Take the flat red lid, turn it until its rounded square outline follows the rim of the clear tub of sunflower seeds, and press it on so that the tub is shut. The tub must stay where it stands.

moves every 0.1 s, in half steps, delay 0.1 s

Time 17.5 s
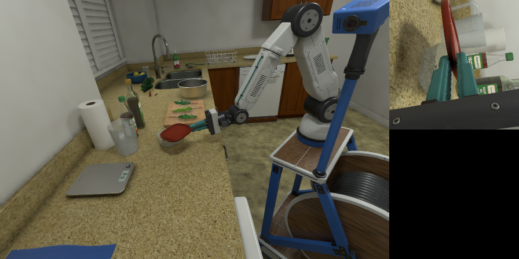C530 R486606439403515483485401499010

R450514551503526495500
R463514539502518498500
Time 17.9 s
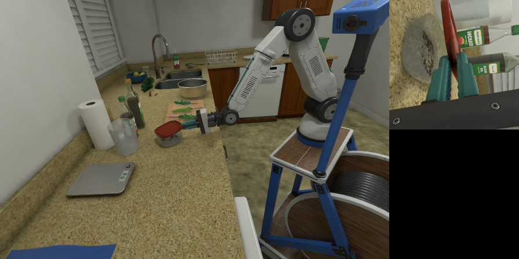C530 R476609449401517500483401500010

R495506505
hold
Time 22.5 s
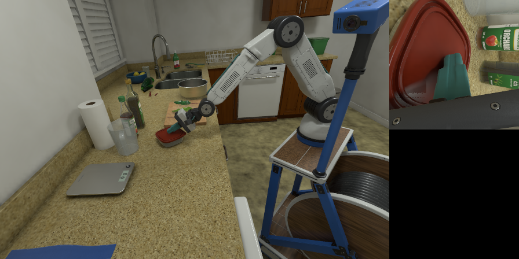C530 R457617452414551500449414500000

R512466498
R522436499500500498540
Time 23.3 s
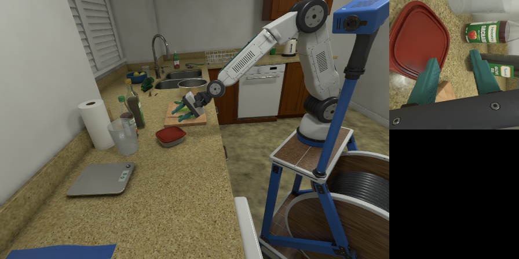C530 R471596452415553500447415500040

R542472500500500500540
R526484500500500498530
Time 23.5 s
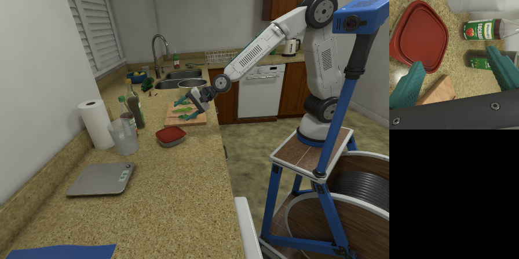C530 R478591452415553500447415500080

R510494501
hold
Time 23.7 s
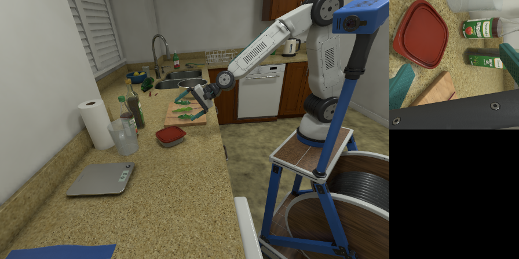C530 R481589452415553500447415500110

R500500500
hold
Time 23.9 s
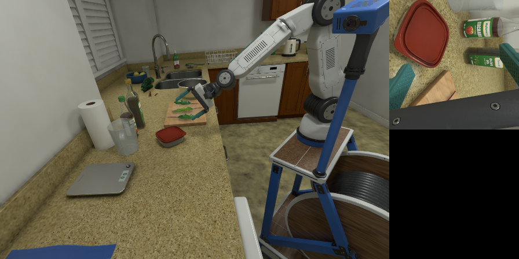C530 R481589452415553500447415500110

hold
hold
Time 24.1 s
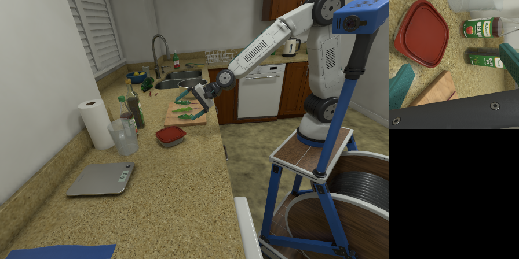C530 R481589452415553500447415500110

hold
hold
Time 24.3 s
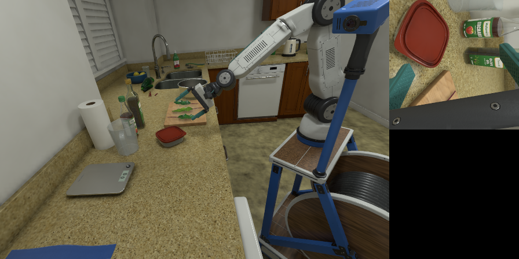C530 R481589452415553500447415500110

hold
hold
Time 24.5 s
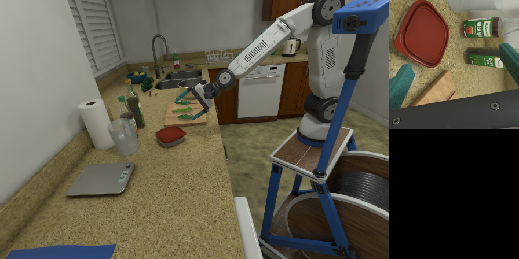C530 R481589452415553500447415500110

hold
hold
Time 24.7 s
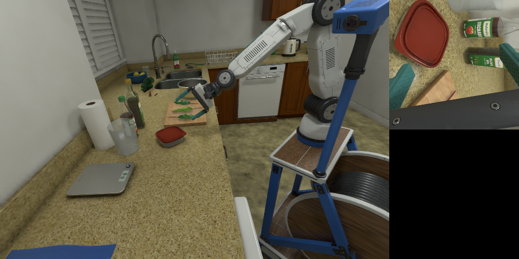C530 R481589452415553500447415500110

done
